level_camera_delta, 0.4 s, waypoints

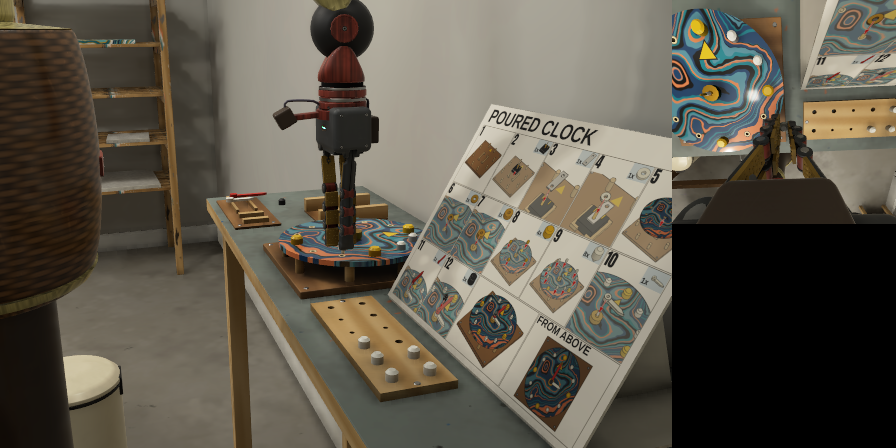R 8 280 945, 0 100 -1, 31 -1 -95, 11. Base. Camera 369, 0 27 96, 100 1 0

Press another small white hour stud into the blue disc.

R498505539500500500489 B500500500
